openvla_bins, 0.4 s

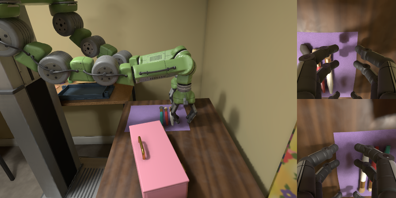R 160 91 826, 6 88 47, -100 3 8, 31, tips 18 -23 147, 18 23 147, -18 23 147, -18 -23 147. L 168 19 958, 7 88 47, 100 -3 -8, 31, tips 18 24 147, 18 -23 147, -18 -23 147, -18 23 147. Base. Camera 512, -7 -88 -47

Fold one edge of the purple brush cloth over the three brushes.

129 142 136 129 128 127 63 128 128 128 128 128 128 128 128 128 128 128 128 128 142 136 128 127 128 62 128 128 128 128 128 128 128 128 128 128 128 128 128 128 128
